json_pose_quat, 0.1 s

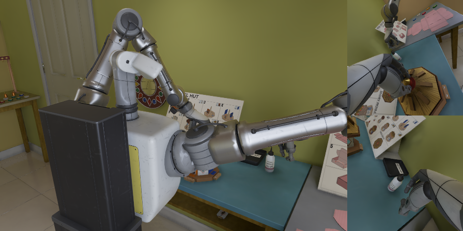R 577 -402 97, 0 0 -100, 82 58 0, 8, tips 17 33 122, 18 68 124, 7 47 80, -11 44 71. L 451 -60 157, 0 0 -100, -33 95 0, 18, tips 15 -31 134, 26 -65 136, 7 -66 135, -11 -44 67. Base. Camera -507 -497 650, 81 48 -33, 50 -86 -3
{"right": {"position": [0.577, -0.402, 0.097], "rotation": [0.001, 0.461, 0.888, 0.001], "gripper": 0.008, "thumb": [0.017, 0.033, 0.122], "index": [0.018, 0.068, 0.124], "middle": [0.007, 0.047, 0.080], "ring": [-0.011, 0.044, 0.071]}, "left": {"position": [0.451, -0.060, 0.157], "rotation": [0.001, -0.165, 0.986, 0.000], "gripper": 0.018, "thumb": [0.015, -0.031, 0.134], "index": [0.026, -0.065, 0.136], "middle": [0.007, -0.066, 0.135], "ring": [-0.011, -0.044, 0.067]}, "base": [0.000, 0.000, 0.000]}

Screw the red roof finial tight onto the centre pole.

{"right": {"position": [0.576, -0.402, 0.097], "rotation": [0.002, 0.461, 0.888, 0.001]}, "left": {"position": [0.450, -0.060, 0.157], "rotation": [0.000, -0.104, 0.995, 0.001], "gripper": 0.002, "thumb": [0.016, -0.044, 0.130], "index": [0.025, -0.057, 0.133], "middle": [0.006, -0.058, 0.132], "ring": [-0.011, -0.044, 0.064]}}
